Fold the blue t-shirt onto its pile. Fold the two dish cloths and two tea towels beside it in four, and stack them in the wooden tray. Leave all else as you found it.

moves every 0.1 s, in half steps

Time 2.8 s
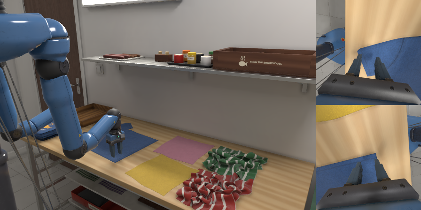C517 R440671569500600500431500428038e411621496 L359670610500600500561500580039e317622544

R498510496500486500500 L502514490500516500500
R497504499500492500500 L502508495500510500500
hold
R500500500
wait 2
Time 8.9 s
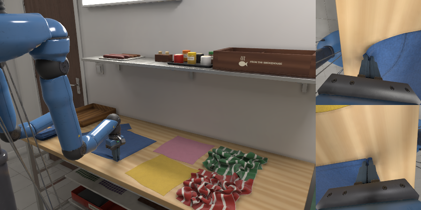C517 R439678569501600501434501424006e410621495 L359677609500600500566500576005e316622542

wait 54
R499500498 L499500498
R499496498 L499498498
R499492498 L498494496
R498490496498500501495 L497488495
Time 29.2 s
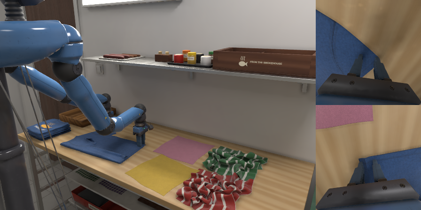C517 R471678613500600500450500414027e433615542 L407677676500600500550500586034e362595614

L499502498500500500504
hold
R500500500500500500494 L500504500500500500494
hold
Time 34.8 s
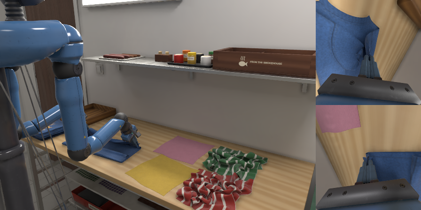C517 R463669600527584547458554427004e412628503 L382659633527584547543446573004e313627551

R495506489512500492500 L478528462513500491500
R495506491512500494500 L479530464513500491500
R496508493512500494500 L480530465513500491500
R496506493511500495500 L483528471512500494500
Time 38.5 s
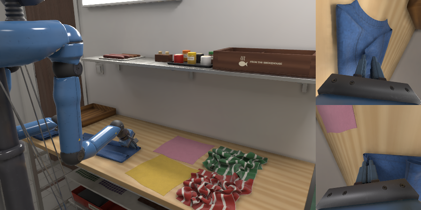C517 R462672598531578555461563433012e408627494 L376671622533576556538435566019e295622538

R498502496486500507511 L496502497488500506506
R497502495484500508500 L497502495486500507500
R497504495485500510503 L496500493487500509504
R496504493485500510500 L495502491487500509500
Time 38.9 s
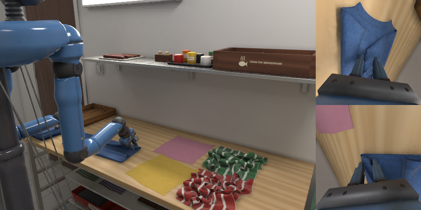C517 R462673597526585546457553427026e410627499 L375671620528583548542444572029e298623539

R494502492484500508500 L495502489488500506500
R492502488486500507500 L490500485488500506500
R490500485487500509500 L487500480487500509500
R489500479487500509500 L487500475487500509500
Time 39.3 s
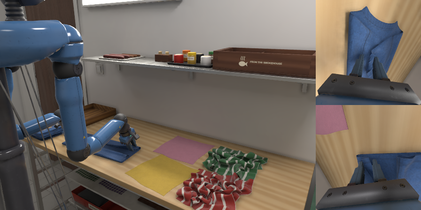C517 R460673594520591536454541421026e412628502 L373671617523589539545454577029e300623541

R487500475488500506500 L484500472488500506500
R484502472488500506500 L482502469488500506500
R484502472488500506500 L482502469488500506500
R489500483 L488500481
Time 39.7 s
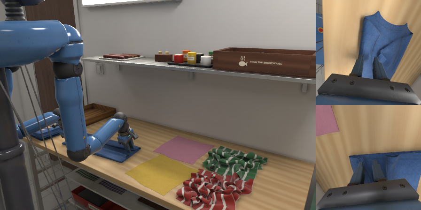C517 R457674588516595527452531418026e412628502 L369672611518593531547464581029e299623540

L497500495496500502500
R499500498498500501500 L500500500
hold
hold
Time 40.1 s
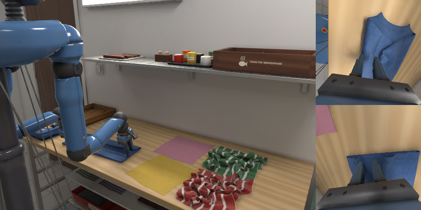C517 R456674588515596526452530417026e412628502 L369672610518594529547466581029e299623540

R502494499501502502503 L500494500501502502500
R501486497501506502500 L502486499501506502503
R499480494503510501500 L502478499500510504500
R500474491502512504505 L502472499498512505500
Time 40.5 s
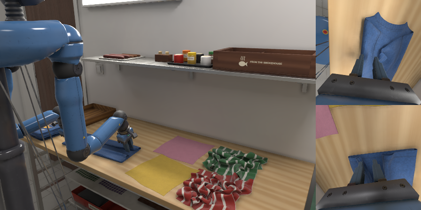C517 R456671587515595526448530420026e411628501 L369669610517594529552467579029e300623540

R499470489502516504500 L505468497498516505500
R498470487502520504505 L509468495499520507500
R497476486503522505500 L514474497499522507500
R498482483504524507500 L517482498497524508500
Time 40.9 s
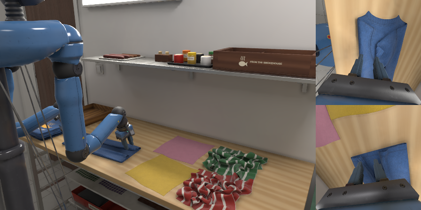C517 R456665584516595525436530429032e411628500 L371662609516595525564470571032e302625543

R496488479504526507500 L531488500498526510500
R494492479504526507500 L547490503500528509503
R493492477505528506503 L562492507497530508500
R492494475505528506500 L573492507497530508500
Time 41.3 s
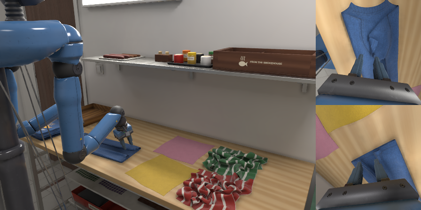C517 R455663580516595525423528442035e409627496 L379660610515596522578475558032e311627552

R492494475505528509500 L583492509498528510500
R492494475505528509500 L588494509498528510505
R491496473504528507500 L592494509499528507500
R489496474504528507500 L594494508499530507500
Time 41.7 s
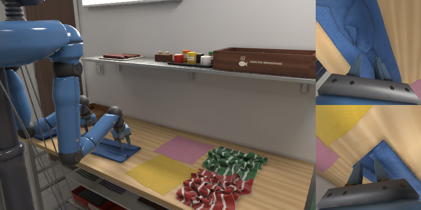C517 R453661574516595526411525462035e406627491 L397659612512598517590482539037e328627563

R490496476505528509503 L592496505497530508500
R492496480505528509500 L586496501497528508500
R492500484504528507500 L578498498499528507500
R491500487505526506500 L570498496498528505500
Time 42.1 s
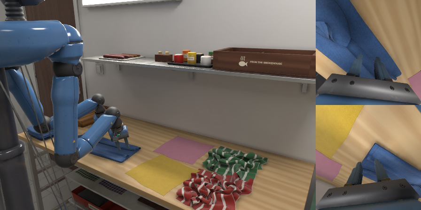C517 R451661569516595525403520486038e403626487 L420658612508599513598490515037e346623571

R492500488505526506500 L563500492498528505500
R493502490504526507500 L561502491499526503503
R489504492504526507500 L560506490499526503500
R488506495504524507500 L558508491499526503500
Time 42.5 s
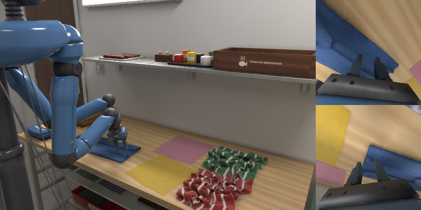C517 R448661567516595525401515507038e402625484 L434659610507599511600494495037e357618574

R488508495504524507500 L557508489499526503500
R488508495504526507500 L555510490499526503500
R487510497505526506500 L554514488499526503500
R486512498505524506500 L554516486499526503500
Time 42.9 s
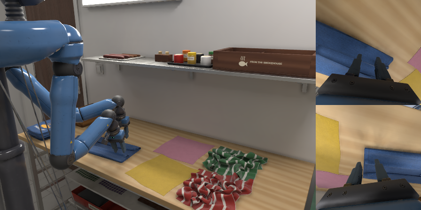C517 R446663566516595525404509527038e401625481 L446662608506599509597496474040e368612576

R485512501504524507500 L553516484499526503500
R486512503504524507503 L550516483499526503500
R488512504504522507500 L541516484501522502500
R490512503503518505500 L531514486501518502500
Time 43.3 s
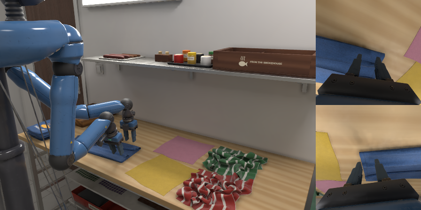C517 R443666566516595525410503544038e402624480 L457666604505600507590499457040e378605576

R492508502502514504500 L524510490499514503500
R494506501502510504503 L516506492500510500500
L509504495
L502500499500502500500
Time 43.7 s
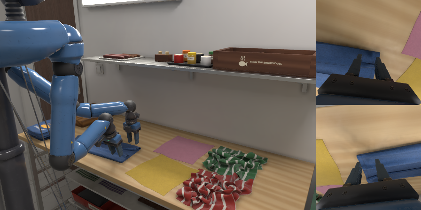C517 R442668567515596525414501551041e402624479 L461668603505600507586500450040e382601576

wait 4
L500500500
hold
hold
hold
R502502499 L502504499
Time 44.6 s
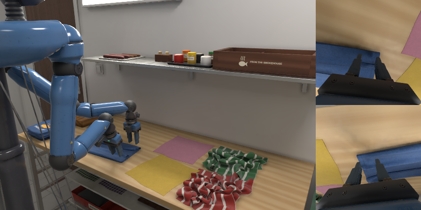C517 R442668567515596525414501551041e402624479 L461668603504600507586500449040e382601576

R504508498498500501500 L504510495
R506514499495500503500 L508514494498500501500
R506516499493500504500 L508518494
R506518499492500506500 L508522494496500502500
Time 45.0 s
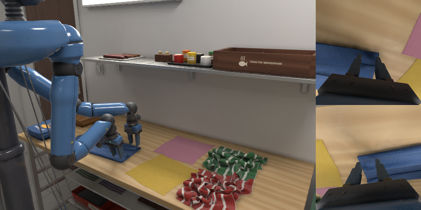C517 R443670567514597522414501551041e403625481 L462671602504600506586500449040e384598577

R506522499492500506500 L506524495
R504520500493500504500 L503520496498500501500
R500516500 L501516497
R499514498 L502512499
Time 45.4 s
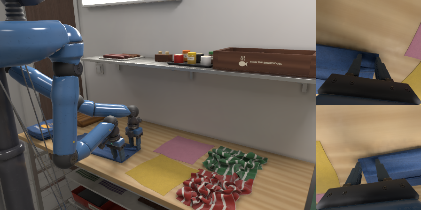C517 R444675567511598517414500550041e403626484 L463676601503600504586500449040e388594577

R499510498500500500497 L500508500
R499506498500500500496 L499506498
R500504500500500500509 L498506501
hold
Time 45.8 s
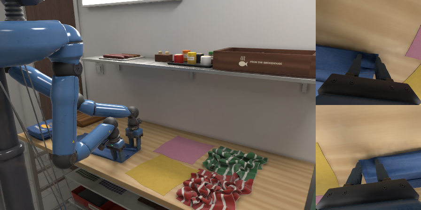C517 R444676566511598517414500550037e403625484 L463677601503600504586500449040e388593578

hold
R500502500
hold
hold
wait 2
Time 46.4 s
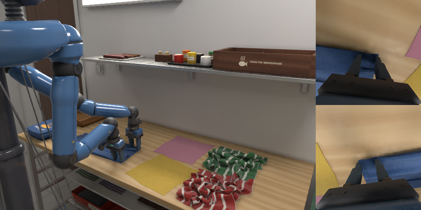C517 R444677566511598517414500550040e403625484 L463677601503600504586500449040e388593578

R501504502500500500493 L499504498500500500494
hold
L498504501
R500502500500500500504
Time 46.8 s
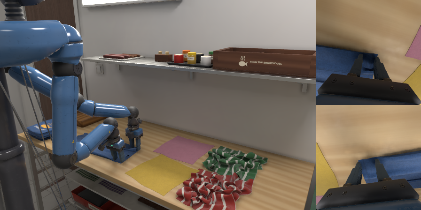C517 R444677566511598517414500550034e403625484 L463677601503600504586499449034e388594578

hold
hold
R502502499500500500495 L498504501500500500494
hold
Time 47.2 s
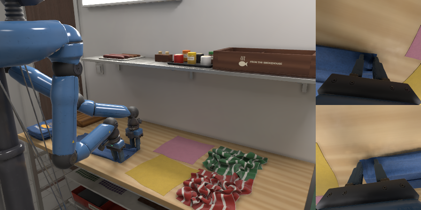C517 R444677566511598518414500550033e403625484 L463677601503600504586499449028e388594578

R500502500500500500494
hold
R501502502500500500494 L497504499501500502494
hold
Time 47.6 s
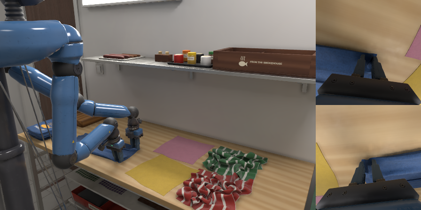C517 R444677566511598518414500550022e403625484 L463677601503600505586500449023e388594578

hold
R500502500500500500494 L498504501498500501494
hold
hold
hold
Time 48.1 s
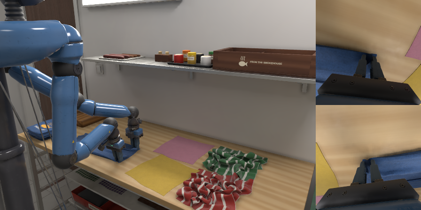C517 R444677566511598518414500550017e403625484 L463677601503600504586499449017e389593578

R502504499498500501494 L498504501500500500494
hold
hold
hold
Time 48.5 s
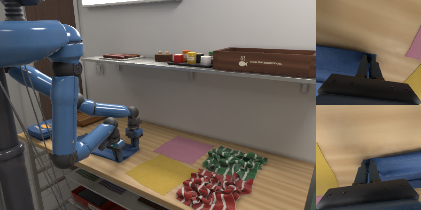C517 R444677566510598517414500550012e403626484 L463677601503600504586499449012e388593578

R501504502500500500496 L499504498501500502496
hold
L498506501500500500500
hold
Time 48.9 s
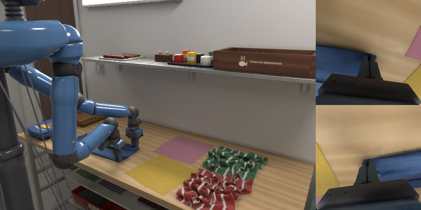C517 R444677566510598517414500550007e403626484 L463677601503600504586500449007e389593578

hold
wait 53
R500496500502500499500 L498498501500500500500
R500488500 L498490501
R498478501504500498500 L496478500501500497495
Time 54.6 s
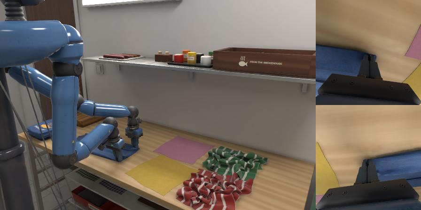C517 R444676566511598518414500550007e403625484 L463676601503600504586500449006e387595577

R495468503504500495500 L494466501502500495500
R491458505504500495500 L490458503504500494500
R488450506507500496500 L488450506504500494500
R486446507508500494500 L484446508503500492500
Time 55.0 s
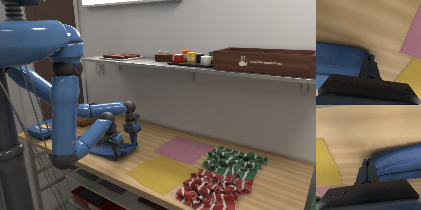C517 R442667567514597522414501551007e403625482 L461666601508599506586496449004e380603576

R482444509509500491500 L483444511503500487500
R479442511509500491500 L480444513502500486500
R474444515509500491500 L473444514502500486500
R471448517511500490500 L470448515503500485500
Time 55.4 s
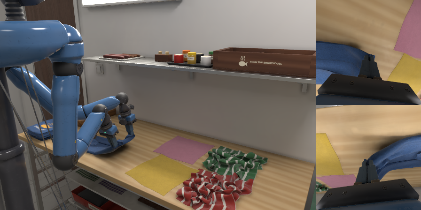C517 R437654570520594529414503551007e406625480 L457654604519598508585488449004e371610575

R469452518511500490500 L469454518503500483500
R467458519509502491500 L468458521500502482500
R465462520508502489500 L466462522500502482500
R465468520506500490500 L468470521501500484500
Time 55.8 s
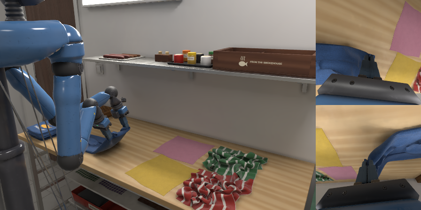C517 R431645574527590535415506552007e411625481 L450645608530595509583479448004e361616575

R469476518505500493500 L471478517502500486500
R478484514504500495500 L476484515501500488500
R485490510504500495500 L483490511501500493500
R491494505 L493496504
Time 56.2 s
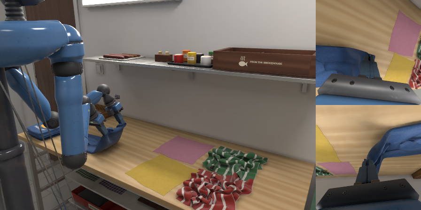C517 R425640577533586538415509552007e414626484 L444640612540591510580471448004e355619575

L498498501499500498500
hold
hold
R500500500
hold
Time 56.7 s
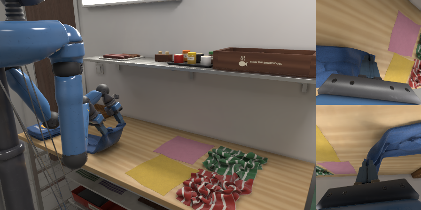C517 R424640577533586539415509552007e414626484 L444640612540591509580470448004e354619575

B499501500
B499507500
B499518500
B500530500
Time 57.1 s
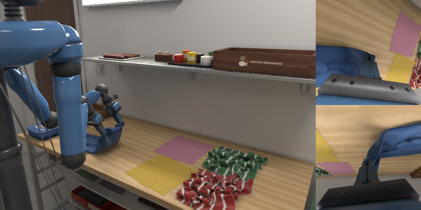C517 R421640579532586539415508552007e411626486 L440640613540591510580471448004e351619576

B500540500
B499548500
B499553500
B499554500
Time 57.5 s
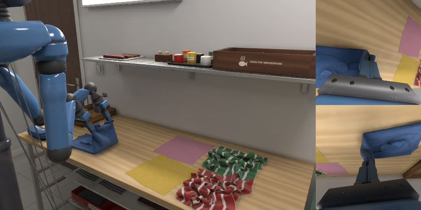C517 R401640591533586539415509552007e393626496 L420640626540591509580470448004e334619587

B499551500
L504500498 B499547500
B499541500
B499532500
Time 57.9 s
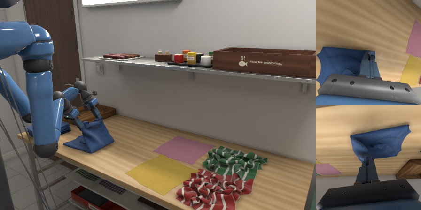C517 R383640602533586538415509552007e375626507 L403640636541591509580470448004e315619598

B499522500
B500510500
hold
hold
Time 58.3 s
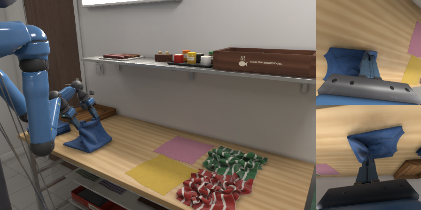C517 R379640604533586538415509552007e369626510 L399640638541591509580469448004e310619601

hold
hold
hold
hold
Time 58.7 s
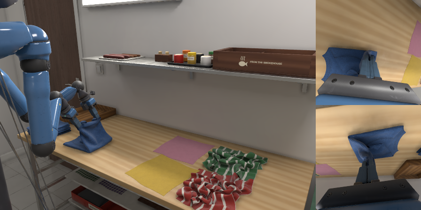C517 R380640604533586539415509552007e370626510 L400640638540591509580470448004e310619601

hold
hold
hold
hold
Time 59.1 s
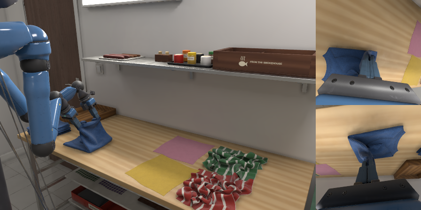C517 R380640603533586539415509552007e370626510 L400640638540591509580470448004e310619601

hold
hold
hold
hold
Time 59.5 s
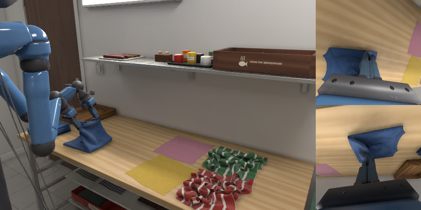C517 R380640604533586539415509552007e370626510 L399640638540591509580470448004e310619601

hold
hold
hold
hold
hold
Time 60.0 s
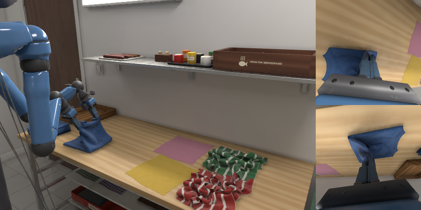C517 R380640604533586539415509552007e370626510 L400640638540591509580470448004e310619601

hold
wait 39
L498500501
R495502503 L495502503499500498500
R488506506497500499500 L489506505496500497500
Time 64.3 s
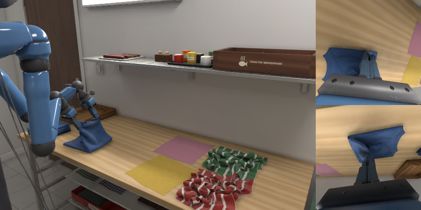C517 R380640604533586539415509552007e370626510 L399640638541591509580469448004e310619601

R480512510495502498500 L482512509496502497500
R477518512495502498500 L477518512496502497500
R472524515494502496500 L472524515493502495500
R468530516491502496500 L468530516491502496500
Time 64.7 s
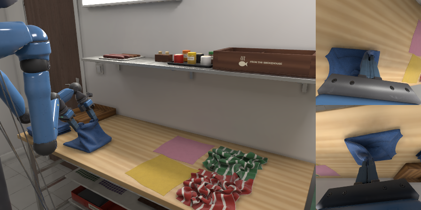C517 R375644606535587534416513553007e370627515 L394644641543590505578465448004e305621601

R465536516491502496500 L469536518491502496500
R466538517491502496500 L469540518491502496500
R468542516489502497500 L468544516491502496500
R470546515489502497500 L470546515492502497500
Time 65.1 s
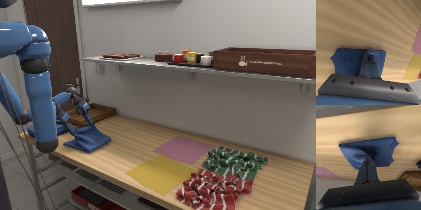C517 R368652610539588528418519553007e369627523 L388652644546589499577460450004e298623601

R472546512490502494500 L475544513492502497500
R476544510490504494500 L479544511492502497500
R480540510491504496500 L480542510492502497500
R484536508493502495500 L484536508492500497500
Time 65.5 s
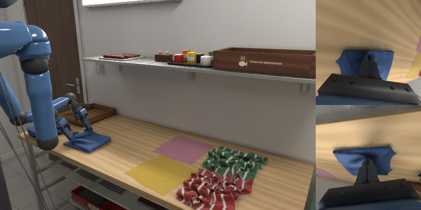C517 R362663613544588519420528554007e367628529 L382663648547588491575455451004e295624601

R487532505493502495500 L489530505495500498500
R490524503493502495500 L491524505496502497500
R495516503 L494518501
R496512502497500499500 L496512500497500499500
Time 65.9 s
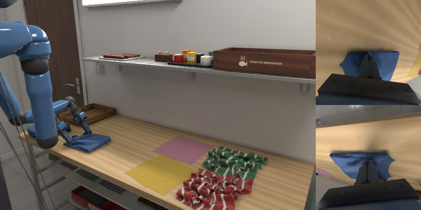C517 R360669614547587515422533553007e365627533 L380669648549587488574452452004e293624601

hold
L500502500
hold
hold
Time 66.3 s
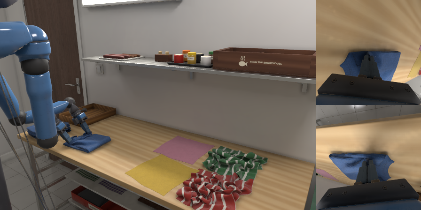C517 R360670614547587514422534553007e365627534 L380670648549586487574452453004e293624601

hold
L500498500
R500500500
L500498500
L500498500
hold
hold
hold
hold
hold
R500500500
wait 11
R498502501501500502505 L498502501499500503510
R498504501503498505508 L498504501500500504500
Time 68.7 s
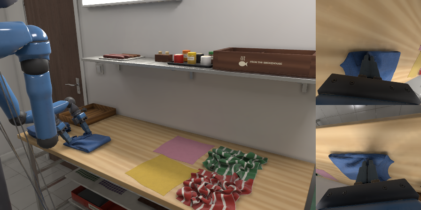C517 R360670614547587514422533553007e365627533 L380670649548587487574452453004e294624601

R498504501505498509500 L498504501500500504500
R498504501505498509513 L498502501500500504509
R496504502507498510500 L496502502503500510500
R496502505509498513508 L495502503504500516505
